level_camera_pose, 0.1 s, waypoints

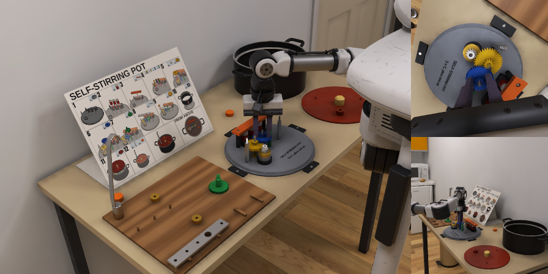R 128 756 1173, 0 100 1, -100 0 4, 25. Base. Camera 835, -3 54 84, 100 6 0
R532689543500600501400500504025 B500500500

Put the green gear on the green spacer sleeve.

R531687543500600500400500504025
